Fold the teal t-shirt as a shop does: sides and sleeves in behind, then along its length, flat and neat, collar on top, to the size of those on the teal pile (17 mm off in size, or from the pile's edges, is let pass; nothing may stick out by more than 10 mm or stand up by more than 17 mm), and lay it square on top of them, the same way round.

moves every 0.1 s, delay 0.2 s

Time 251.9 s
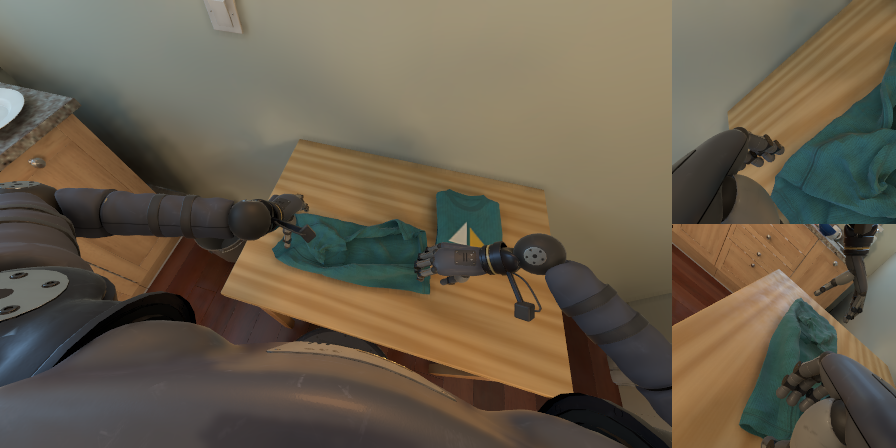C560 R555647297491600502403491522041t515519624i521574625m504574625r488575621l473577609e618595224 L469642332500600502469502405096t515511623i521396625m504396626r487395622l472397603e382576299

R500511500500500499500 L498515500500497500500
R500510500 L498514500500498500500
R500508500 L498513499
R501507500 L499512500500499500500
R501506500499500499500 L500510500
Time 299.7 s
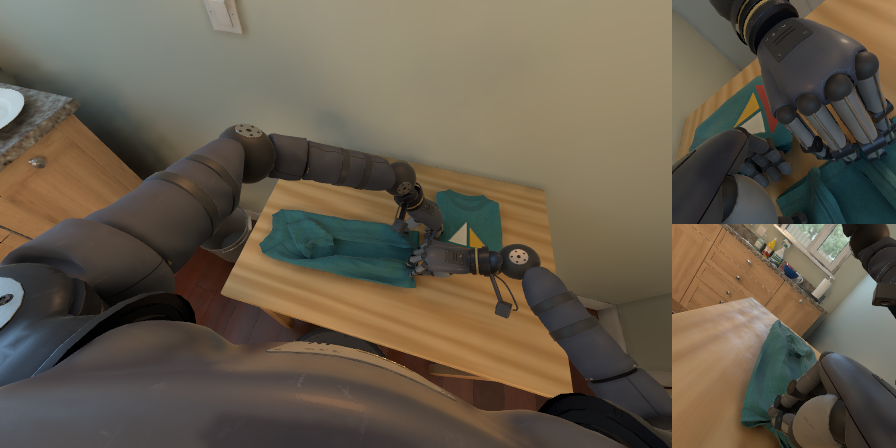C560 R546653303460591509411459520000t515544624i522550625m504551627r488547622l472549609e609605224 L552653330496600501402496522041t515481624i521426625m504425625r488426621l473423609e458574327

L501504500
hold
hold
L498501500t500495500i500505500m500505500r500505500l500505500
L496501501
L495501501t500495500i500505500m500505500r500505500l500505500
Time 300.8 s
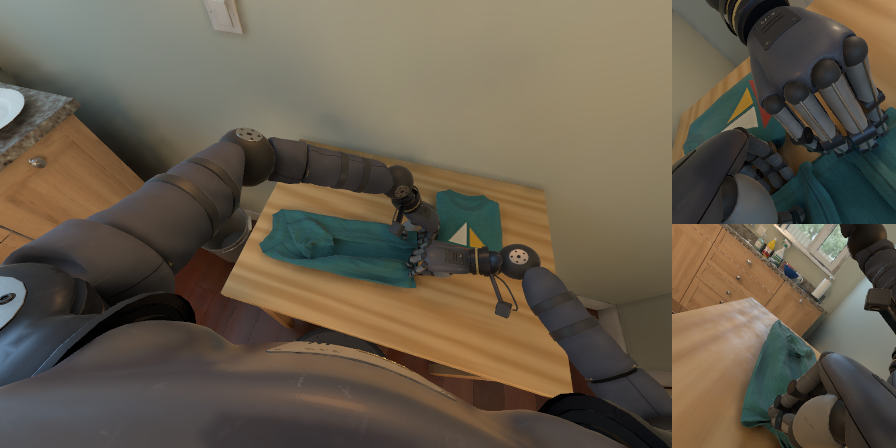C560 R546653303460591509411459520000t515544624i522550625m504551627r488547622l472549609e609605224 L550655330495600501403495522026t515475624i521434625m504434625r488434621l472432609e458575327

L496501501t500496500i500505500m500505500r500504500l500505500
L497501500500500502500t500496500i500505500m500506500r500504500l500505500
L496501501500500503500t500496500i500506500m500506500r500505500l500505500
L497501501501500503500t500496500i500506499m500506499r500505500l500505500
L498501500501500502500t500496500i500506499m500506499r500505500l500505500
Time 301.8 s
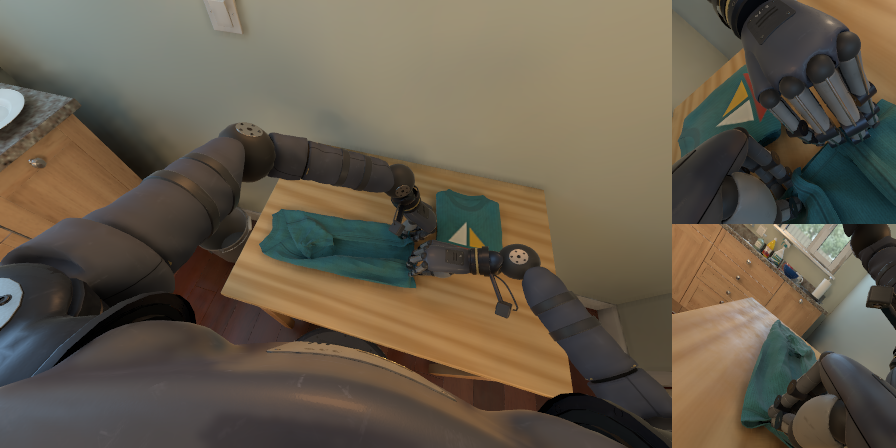C560 R546653304460591509411459520000t515544624i522550625m504551627r488547622l472549609e608605224 L548655330489599503403489522003t515466625i521447626m504448626r488448622l472448609e458573328

Lt503465484i498518492m501510494
Lt505457476i497524488m501513493
hold
hold
hold
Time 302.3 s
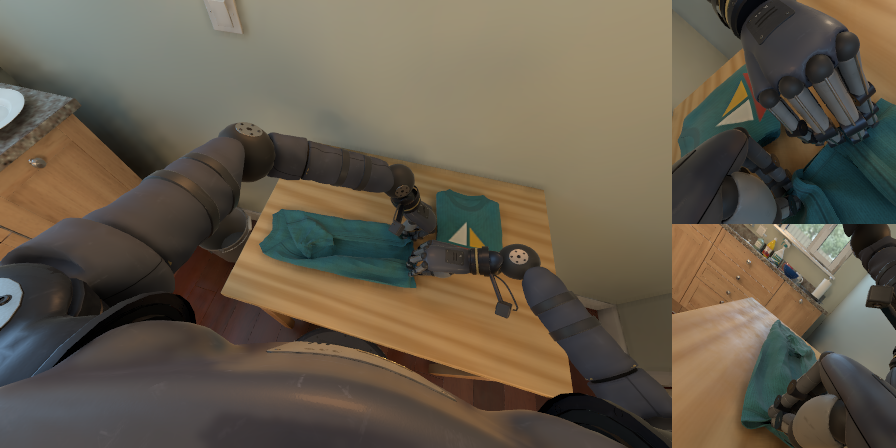C560 R546653304460591509411459520000t515544624i522550625m504551627r488547622l472549609e609605224 L548655330489599503403488522000t515464625i520449626m505449626r488453622l473451609e458573328

hold
L502501499t504461479i498522489m497512493r500499500l499499500
L504501499t502476489i499508495m497504496r499492501l498492501
L505500499t500500498i500490500m499488499r500487501l498486501
L505499499t500513500i500483500m501483500r500484500l500480500
L504498499t499516501i500483500m501484500r501490499l501486499
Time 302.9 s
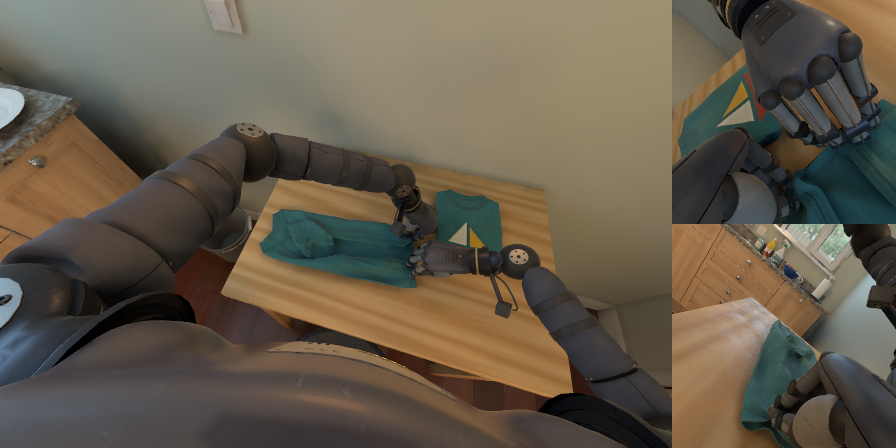C560 R546653303460591509411459520000t515544624i522550625m504551627r488547622l472549609e609605224 L548655330489599503403488522000t515463624i521449626m503449626r488452622l472450609e459573327

L503497499t499514501m500491500r500491499
L502496499500500499500t500505500i500497499m500498500r500494500l501497500
L502496499t501500500i500501500l501498500
L501495500499499499500t500499500
L500494500499499499500
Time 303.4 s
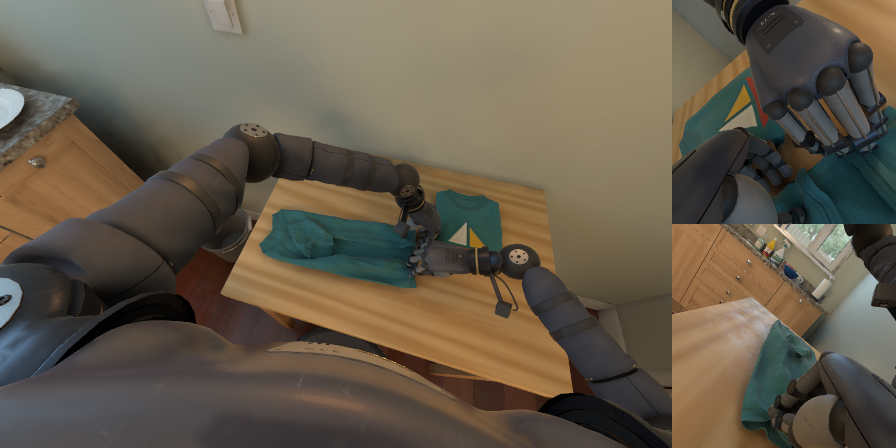C560 R546653303460591509411459520000t515544624i522550625m504551627r488547622l472549609e608605224 L550655330489599503403489522032t515477624i521429625m504430625r488433621l472430609e460573327

L499492500500498498500e496491504
L499489500500498498500e494491504
L499486500500498498500e494491504
L500485500499497498500
L500486501499497498500
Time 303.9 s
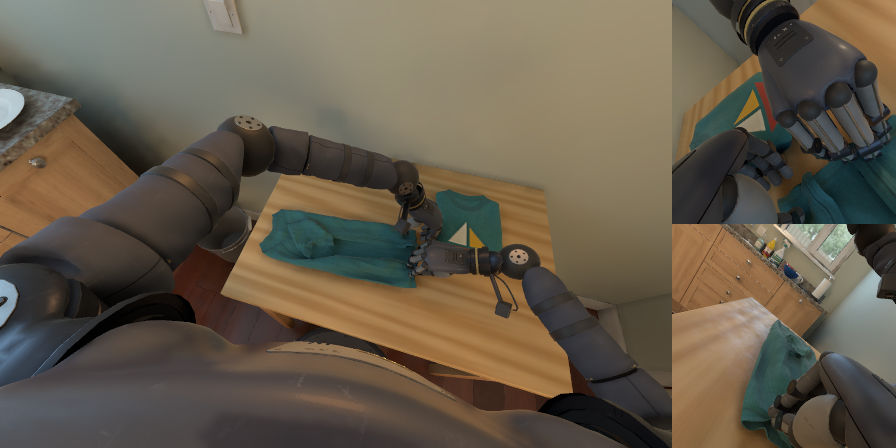C560 R546653303460591509411459520000t515544624i522550625m504551627r488547622l472549609e608605224 L550651329492600502402492519031t515476624i521431625m504431625r488431622l473428609e458571328

L499489500500498499500
L499493500500499499500
hold
hold
hold
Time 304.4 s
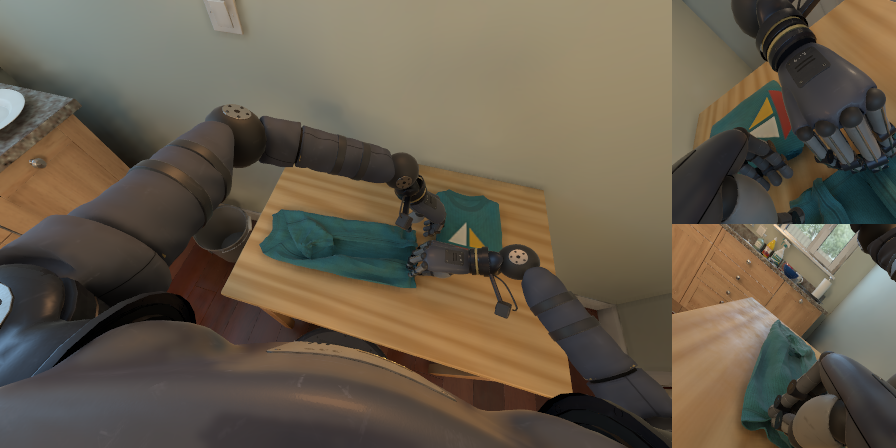C560 R546653303460591509411459520000t515544624i522550625m504551627r488547622l472549609e608605224 L550644330495600501401495515031t515476624i521431625m504431625r488431622l473428609e455567330

L498496500500495500500t500504500i500495500m500495500r500495500l500495500
L495492500500491499500t500513500i500487500m500487500r500488500l500487500
L491491501500489499500t500517500i500483500m500483500r500483500l500483500
L487491500500489499500i500488500
L483491501500489499500
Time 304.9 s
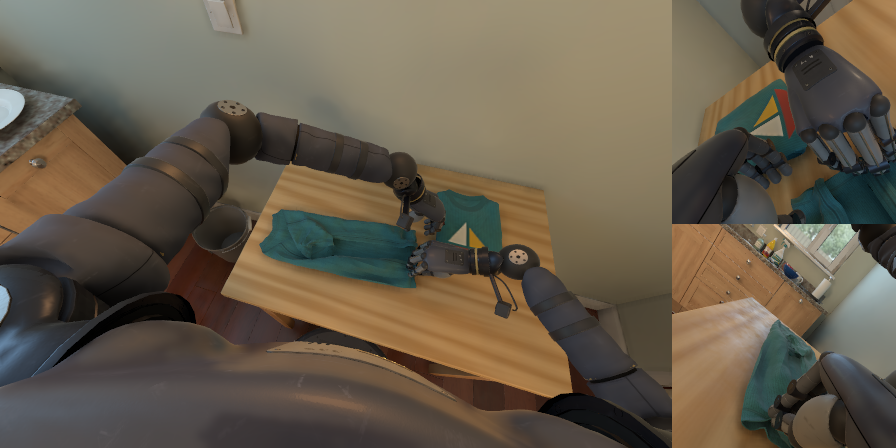C560 R546653303460591509411459520000t515544624i522550625m504551627r488547622l472549609e608605224 L549643330495600501400495509041t515481624i521425626m504425625r488425622l473422610e453565331

L480491501500489499500e479489504
L476492501500488500500e476491503
L474492501500488500500
L472492501500489499500
L470493501500489499500
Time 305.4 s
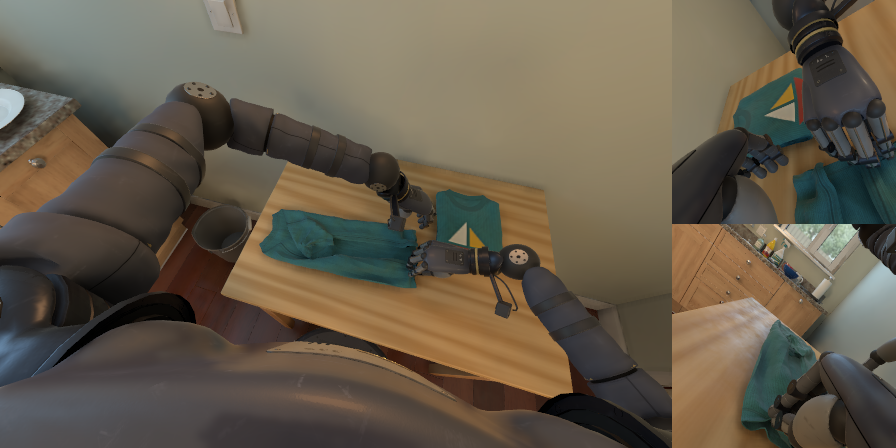C560 R546653303460591509411459520000t515544624i522550625m504551627r488547622l472549609e608605224 L540638330497600500401497488066t515494624i521413626m504413625r488412622l473410609e443560333

L469494501500489500500
L469495501500489500500
L469495501500489499500
L469496501500488499500
L470497501500488500500
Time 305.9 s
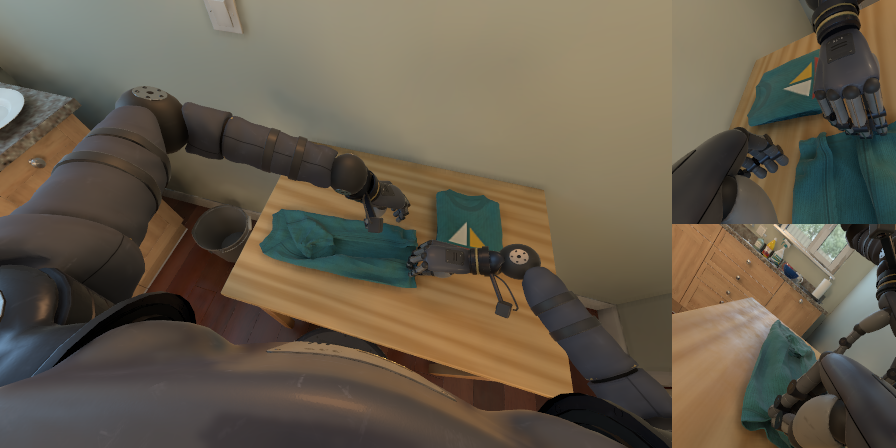C560 R546653303460591509411459520000t515544624i522550625m504551627r488547622l472549609e609605224 L524634331498600500406499467066t515494624i521413626m504413625r488412622l473410609e425561331

L471498501500489500500e475499491
L473499502500489500500
L474500501500489500500
L474501501500489500500
L472502501500489500500
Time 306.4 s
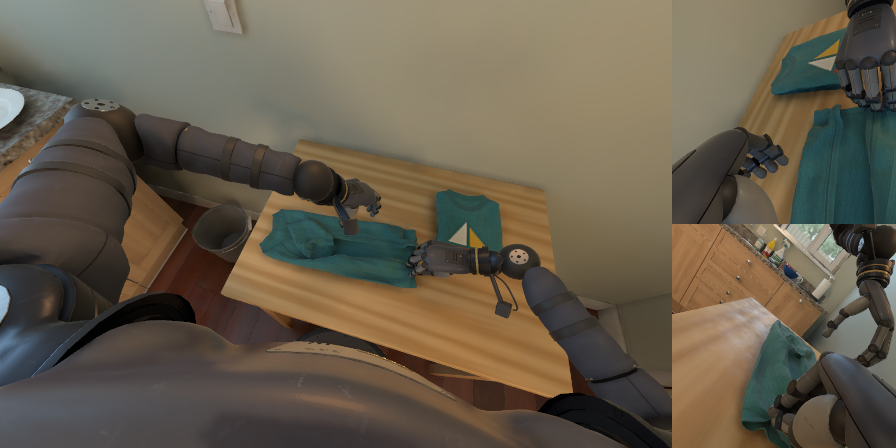C560 R546653303460591509411459520000t515544624i522550625m504551627r488547622l472549609e609605224 L508633332500600500415500448066t515494624i521413626m504413625r488412622l473410609e409563325

L471503501500488500500
L470503501500488500500
L469504501501488500500
L469505501501489500500e477499483
L469506501500489500500e479498483
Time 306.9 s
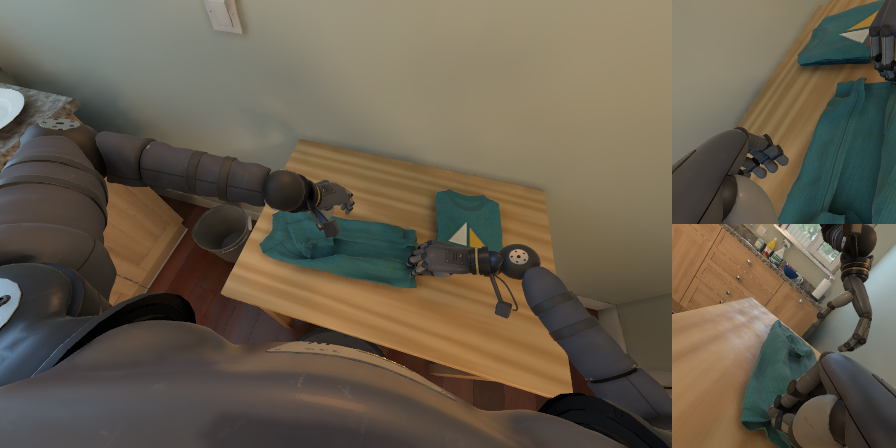C560 R546653303460591509411459520000t515544624i522550625m504551627r488547622l472549609e609605224 L493634332500600500428500430066t515494624i521413626m504413625r488412622l473410609e397565318

L470506502500488500500e480499483
L472507501500488500500e482500484
L473507501500489500500
L475507500500489500500
L478507501500488500500
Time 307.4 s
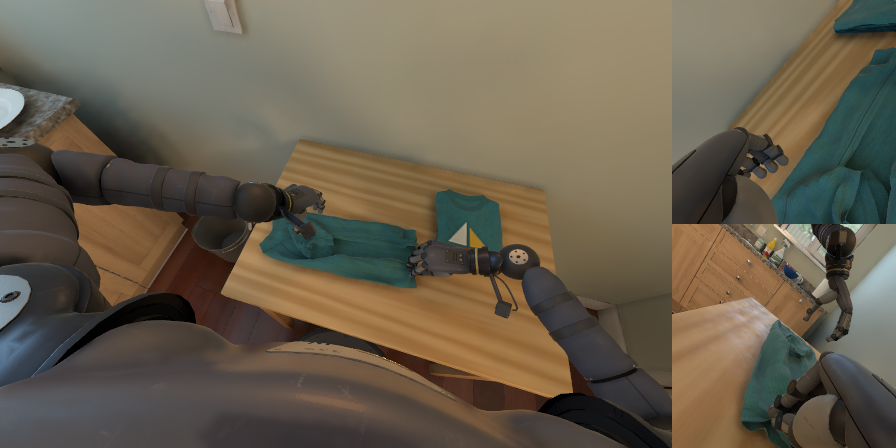C560 R546653303460591509411459520000t515544624i522550625m504551627r488547622l472549609e609605224 L477637333501600501445501416066t515494624i521413626m504413625r488412622l473410609e385565308

L481508501500488500500
L484508501500489500500
L489508500500489500500
L493508500501490501500
L496508500500493501500
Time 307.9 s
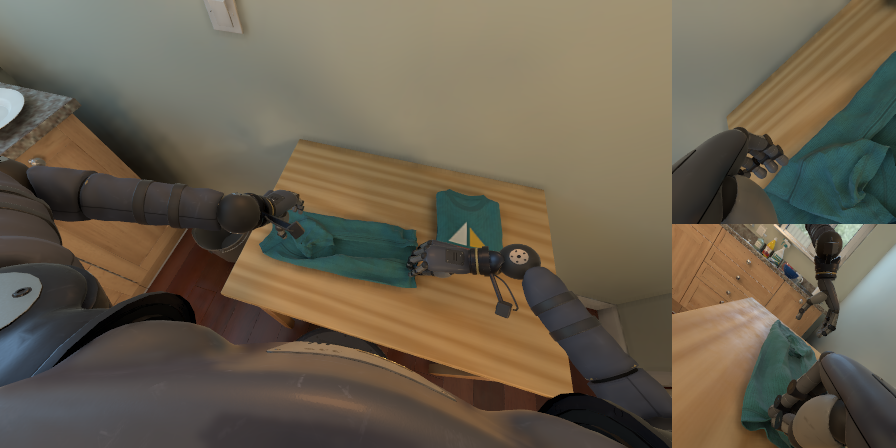C560 R546653303460591509411459520000t515544624i522550625m504551627r488547622l472549609e609605224 L465641333501600501464501407066t515494624i521413626m504413625r488412622l473410609e380566302

L498508500500497500500
L499509500500498500500
L499510500
L498511500500499500500
L498511500500499500500
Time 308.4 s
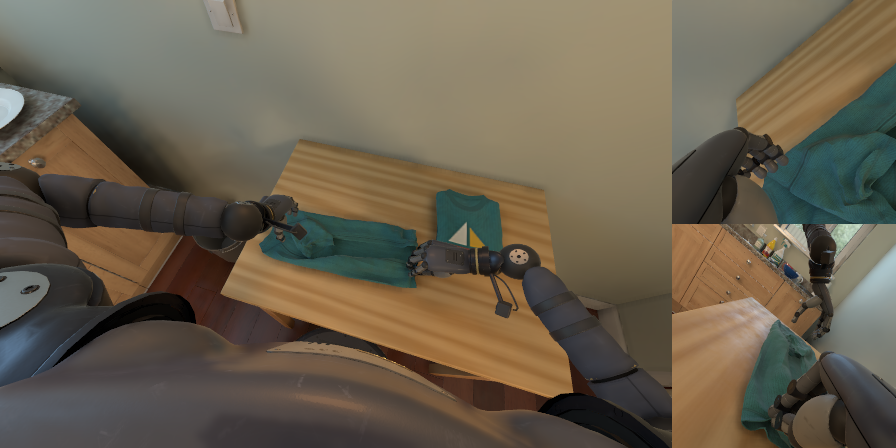C560 R546653303460591509411459520000t515544624i522550625m504551627r488547622l472549609e609605224 L463645333500600502475502403066t515494624i521413626m504413625r488412622l473410609e381569302

L499512500500499500500e503503502
L500512499500499500500
L500512500500498500500
L499512499
L499507500
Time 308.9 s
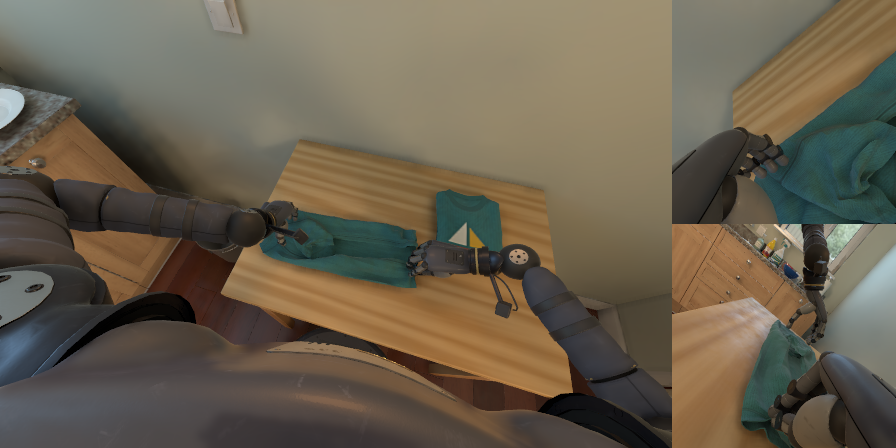C560 R546653303460591509411459520000t515544624i522550625m504551627r488547622l472549609e609605224 L462651333500600502477502403066t515494624i521413626m504413625r488412622l473410609e382571302

hold
hold
hold
L500502500
L500503500
hold
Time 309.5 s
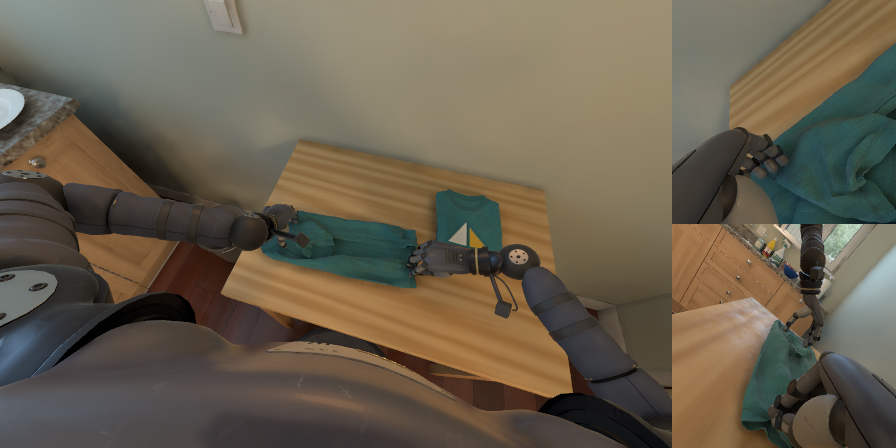C560 R546653303460591509411459520000t515544624i522550625m504551627r488547622l472549609e608605224 L462655333500600501478501402066t515494624i521413626m504413625r488412622l473410609e383573302

L500501500
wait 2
Lt500508500i500491499m501492500r500492500l500494498
Lt501519499i500484500m501481500r500487500l500489495
Lt501523496i500478496m501476499r500486500l499487494
Lt501518494i501485495m500480498r500491500
Li500496499m500488498r500493500
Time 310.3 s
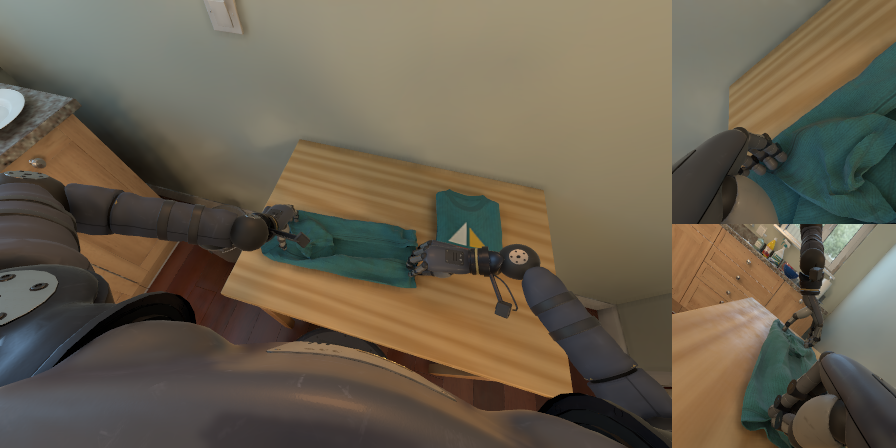C560 R546653303460591509411459520000t515544624i522550625m504551627r488547622l472549609e608605224 L462655333500600501478501402084t515502625i521403626m504404625r488405622l473404607e383573302

Lt501499501i500501500
Lt500494503i500502501m499499500
L499500501m499506501
Lt499496501m500509501
Lm500508501
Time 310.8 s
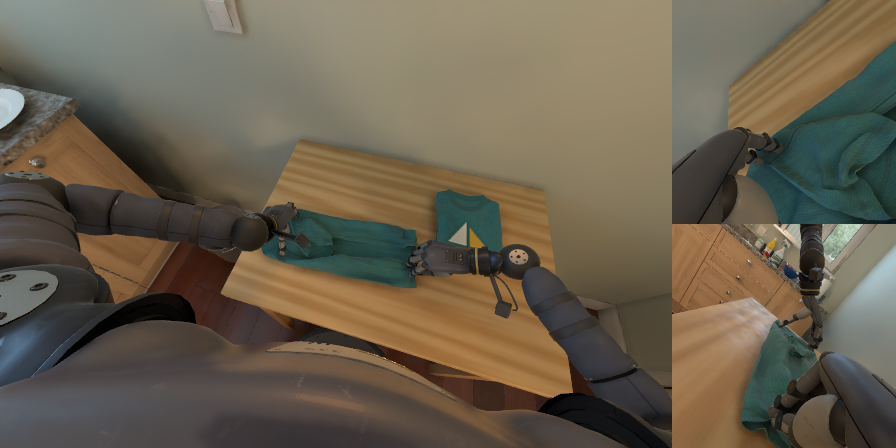C560 R546653303460591509411459520000t515544624i522550625m504551627r488547622l472549609e608605224 L462656333500600501478501402096t516516622i521393624m504384624r487393622l471396602e383574302

Lt499498501m500506501
L499501500t499498501
Lm500503501
hold
L499500500
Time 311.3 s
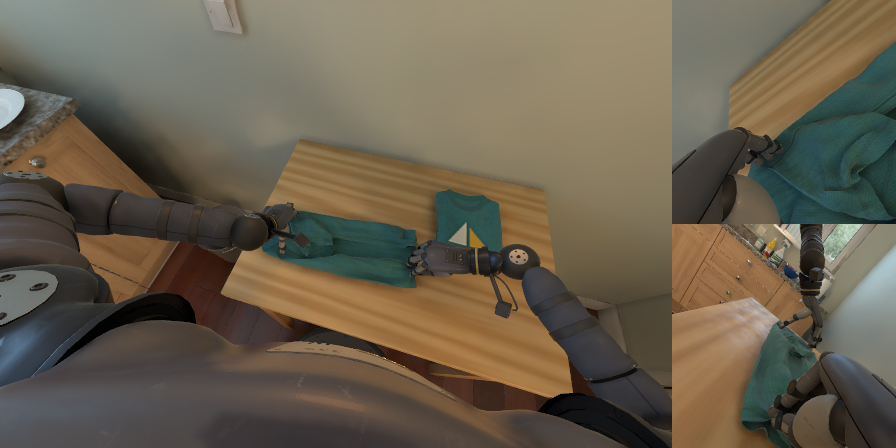C560 R546653303460591509411459520000t515544624i522550625m504551627r488547622l472549609e608605224 L462655334500600502478502402096t515513623i521394624m504393625r487393622l471396602e383573302

L498501500
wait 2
L499501500
L498501500t498499500m499502500
hold
Lm499501500
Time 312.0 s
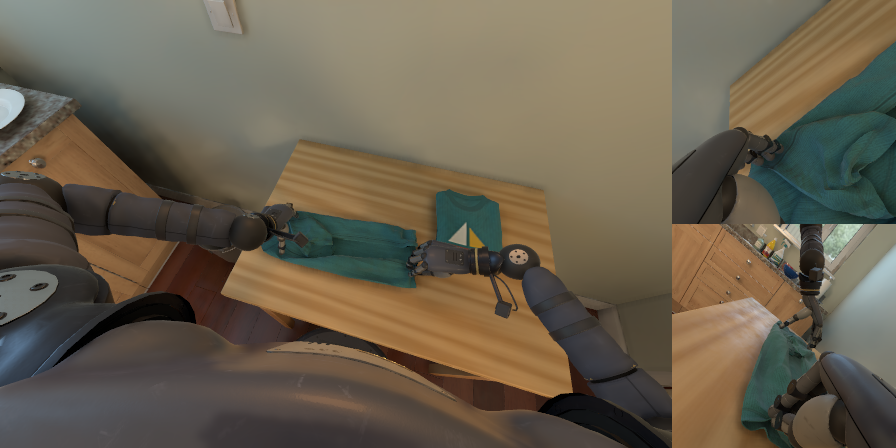C560 R546653303460591509411459520000t515544624i522550625m504551627r488547622l472549609e608605224 L461655334500600502478502402096t516512623i521394624m504394625r487393622l471396602e382573302

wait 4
Lt500499500m500500501
hold
hold
Lt500499500
R500500500 Lt500498500
Lm499500500
hold
Lt500498500
hold
Lm500500499
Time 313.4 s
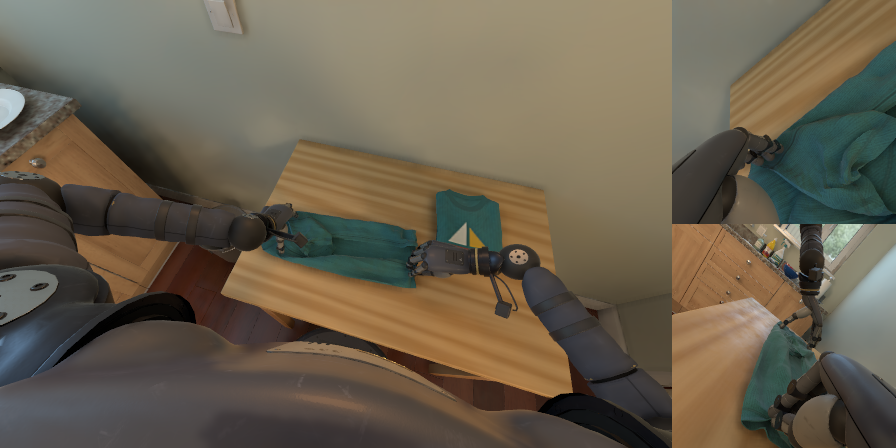C560 R546653303460591509411459520000t515544624i522550625m504551627r488547622l472549609e608605224 L461655334500600502478502402096t516509623i521394624m504394626r487393622l471396602e382573302

hold
Lt499499501
hold
Lt499499500
hold
Lm500500501
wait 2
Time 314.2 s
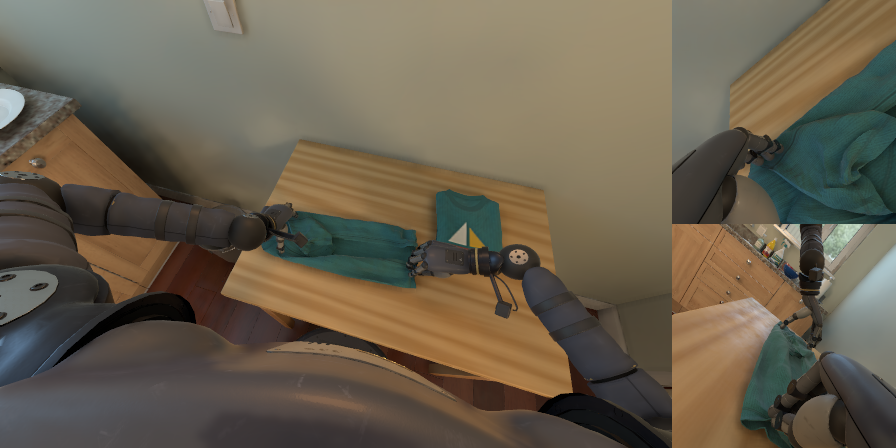C560 R546653303460591509411459520000t515544624i522550625m504551627r488547622l472549609e608605224 L461656334500600501478501402096t515509623i521394624m504394625r487393622l471396602e382573302

Lm499500500
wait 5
L500497500
L500493500
L500490501t500500501
L500488500t500502501m501500500
L501487500500502500500t500503500
L501486500500505500500
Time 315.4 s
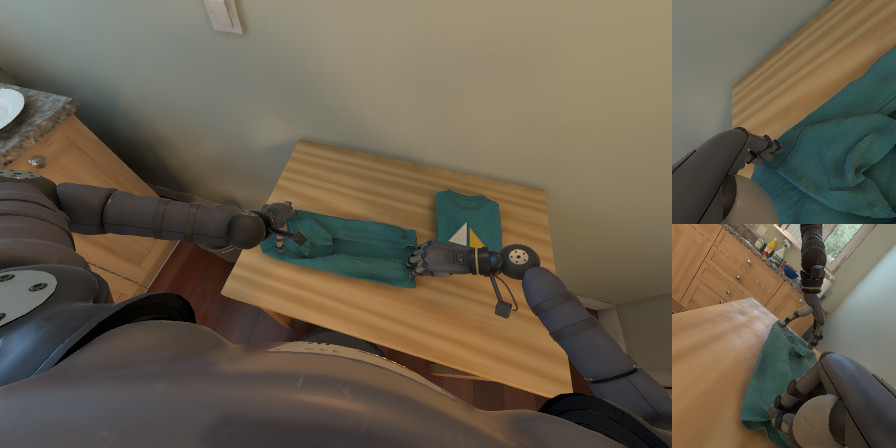C560 R546653303460591509411459520000t515544624i522550625m504551627r488547622l472549609e609605224 L461653334500600501478501402096t515509623i521394624m503394625r487393622l471396602e382572301

L503485500500507500500
L504486500500508500500t500501500
L506486500500509500500e496489501
L507487499500509500500e498490502
L507488500500508500500e499492502
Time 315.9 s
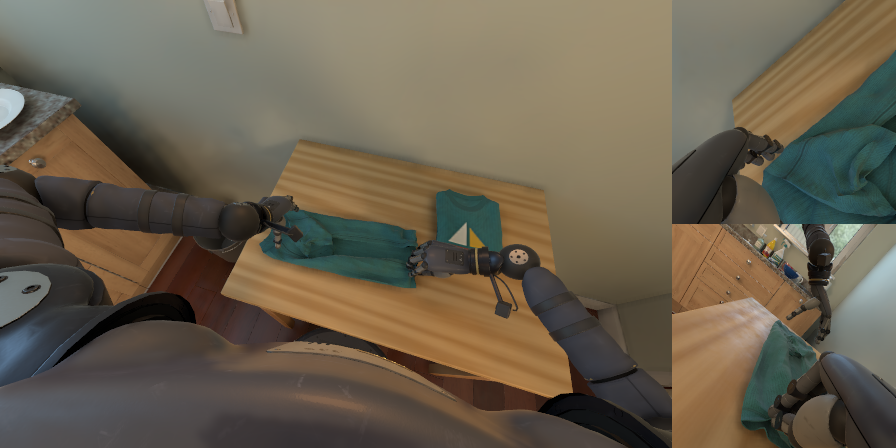C560 R546653303460591509411459520000t515544624i522550625m504551627r488547622l472549609e609605224 L462646334500600502469501405096t515512623i521394624m504394625r487393622l471396602e379568300

L507490499500507499500e500493502
L507492499500506499500e500496501
L506494500500505500500e501498502
L503497500
L501499500
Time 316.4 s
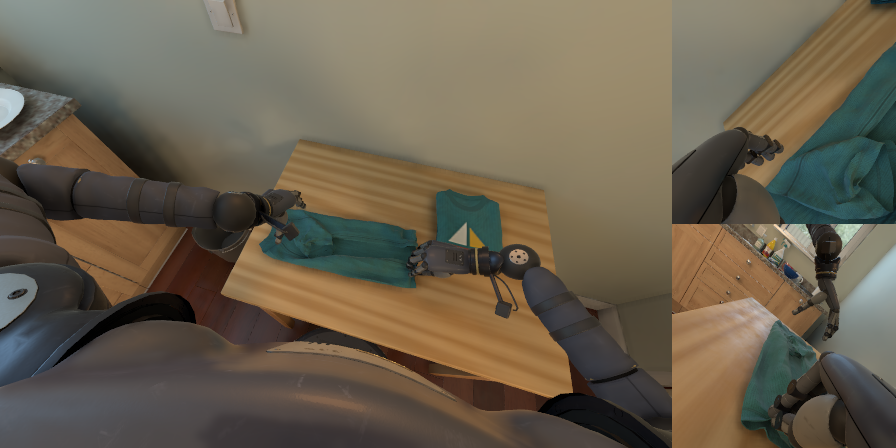C560 R546653303460591509411459520000t515544624i522550625m504551627r488547622l472549609e609605224 L466640333501600502456502410096t515512623i521394624m504394625r487393622l471396602e379564301

hold
hold
L507498500500503500500t500491501i500508501m500508500r500509500l501506503
L514495500500506500500t500487501i500512501m500512500r500512500l501509505
L518494499500508500500t500486501i500514500m500512500r500510499
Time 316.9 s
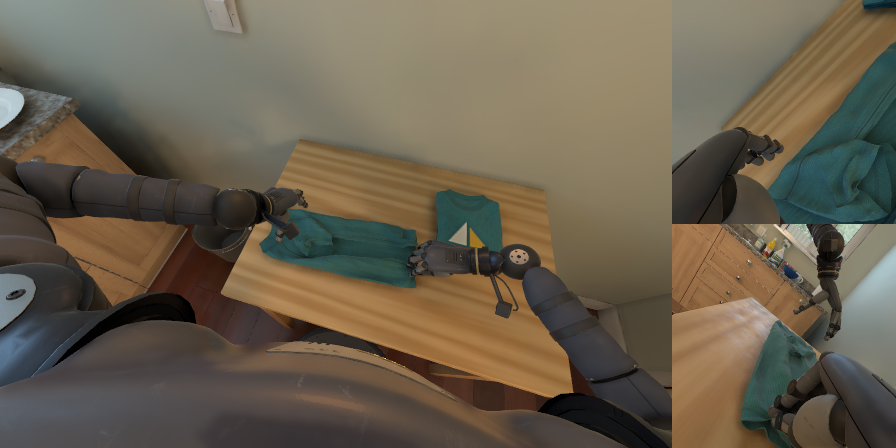C560 R546653303460591509411459520000t515544624i522550625m504551627r488547622l472549609e609605224 L467639333501600502454502411096t515512623i521394624m504394625r487393622l471396602e379563302

L520494499500509500500i500512500m500512500r500510499l500506503
L523494499500511500500t500495500i500513500m500512500r500511500l500508503
L525494499500512500500t500500498i500513500m500512500r500512500l500509502
L528494499500512500500t500498498i500511500m500512500r500512500l500511501
L530494498500513500500t500490500i500505500m500505500r500510500l500511500e521495520
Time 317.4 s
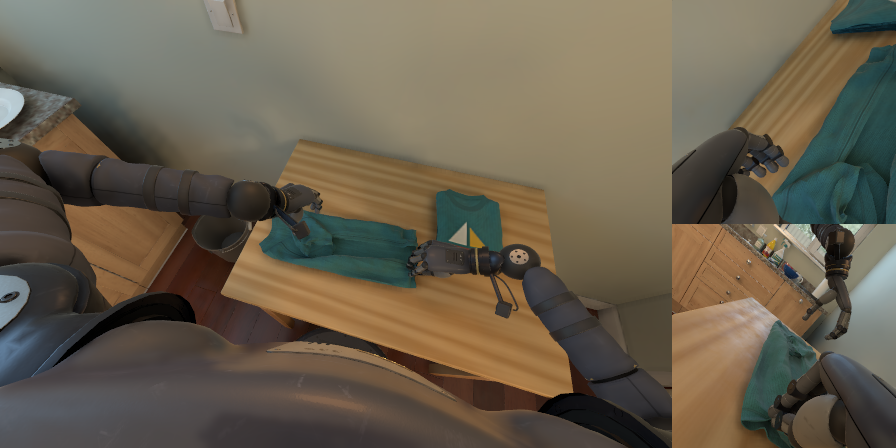C560 R546653303460591509411459520000t515544624i522550625m504551627r488547622l472549609e609605224 L478636333501600501439501421064t515495625i521417625m504415625r488413622l472410609e384564307

L531495498500514501500t500488500i500503500m500505500r500505500l500504500e524494521
L533496499499515501500t500489500r500503500l500504500
L534497498499516500500t501493499i500506499m500504499
L535497498500517500500t500499500i500500501m500501500
L536498498500516500500t500493499i500503500m500502500
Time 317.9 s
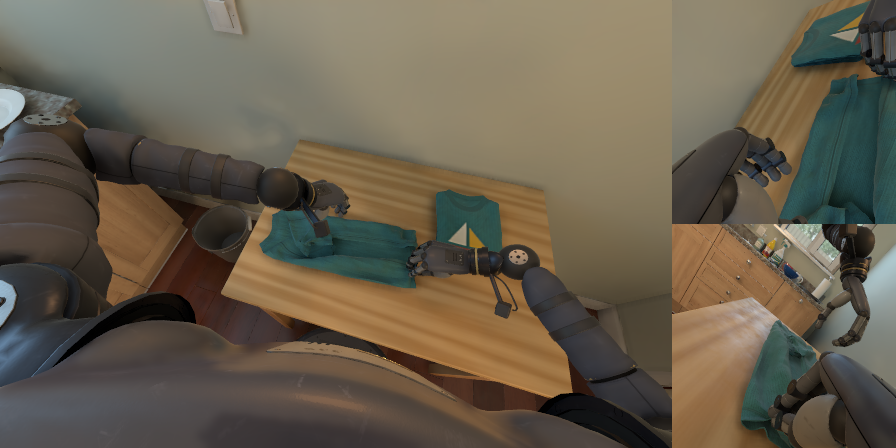C560 R546653303460591509411459520000t515544624i522550625m504551627r488547622l472549609e608605224 L494634332500600500421500439042t515483624i521426625m504425625r488425622l472422609e396563318

L537499499500516500500t500499500i500498500m500499500
L537501499500516500500i500498500e536492517
L536502498500516501500e539490516
L536504498500515501500e540490514
L535505498500515501500e540492511
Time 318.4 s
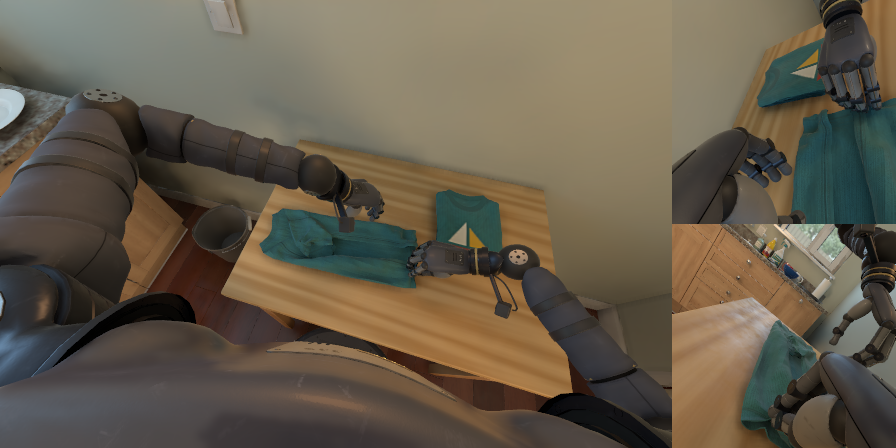C560 R546653303460591509411459520000t515544624i522550625m504551627r488547622l472549609e608605224 L514633331499600500406499466039t515480624i521426625m504426625r488425622l472423609e413560327

L534507499500515501500
L533507499500514501500
L531509498500513501500
L529509498500513501500
L527509499500512500500
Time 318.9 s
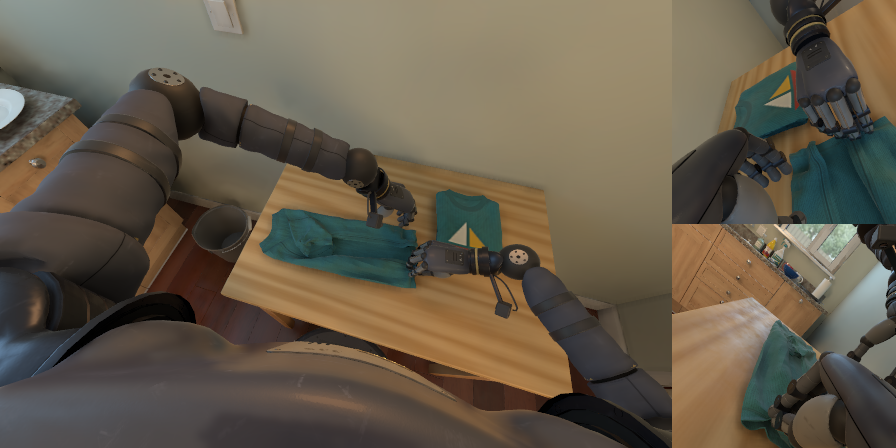C560 R546653303460591509411459520000t515544624i522550625m504551627r488547622l472549609e608605224 L532637330496600501400496493039t515480624i521426626m504425625r488425622l472423609e435556333

L525509499500511500500
L523509499500510500500
L521509499500509501500
L518508499500508501500
L515506499500507500500
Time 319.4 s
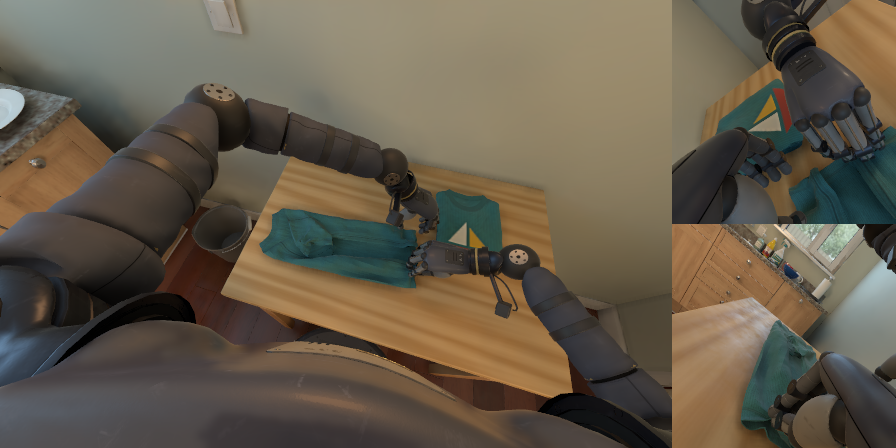C560 R546653303460591509411459520000t515544624i522550625m504551627r488547622l472549609e608605224 L546642330495600501401495514039t515480624i521426626m504425625r488425622l472423609e451560332

L508504499
hold
hold
L500499501
hold
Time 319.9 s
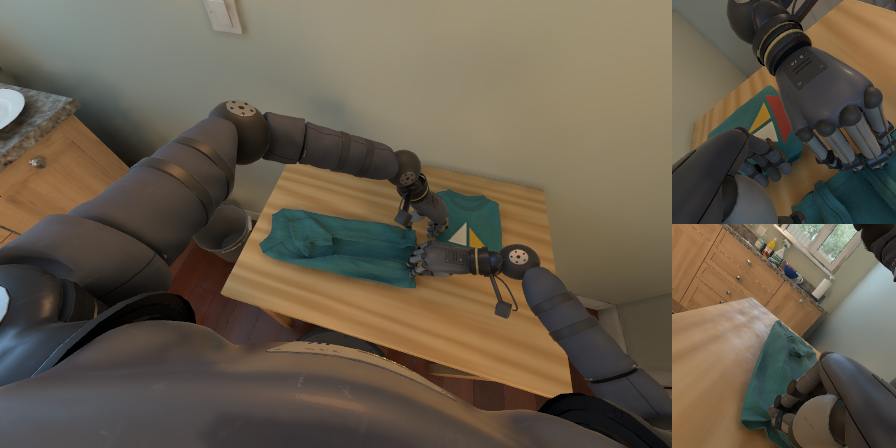C560 R546653303460591509411459520000t515544624i522550625m504551627r488547622l472549609e608605224 L551644329495600501402495522039t515480624i521426626m504425625r488425622l472423609e457566330

L500500500
L499503500
L499505500
L499508500e502502499
L499509500
